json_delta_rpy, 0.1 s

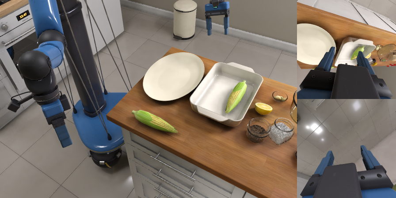R 517 -611 216, 23 -16 -96, 86 -43 28, 78. L 672 169 173, 29 -31 -90, 95 18 25, 64. Camera 1010 -838 836, -41 55 -72, 83 55 -6

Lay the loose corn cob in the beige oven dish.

{"right": {"position": {"x": 10.8, "y": 21.9, "z": -4.2}, "rotation": {"roll": 0.8, "pitch": -2.7, "yaw": -4.2}}, "left": {"position": {"x": 6.2, "y": -0.8, "z": -3.8}, "rotation": {"roll": 1.0, "pitch": -3.6, "yaw": -6.9}}}
